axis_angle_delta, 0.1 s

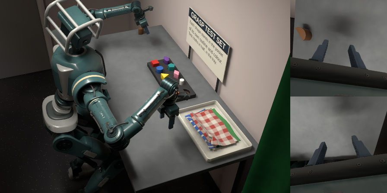R 336 -438 164, -1 2 -100, 17 -99 -2, 65. L 554 448 116, 38 16 -91, -3 -98 -19, 52. Base. Camera -114 -1416 1247, 25 71 -66, 94 -33 0

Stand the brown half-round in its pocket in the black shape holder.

left position: 0.3 3.3 -0.3; rotation: -0.32 0.11 0.94 9.6
base: 0.0 0.0 0.0
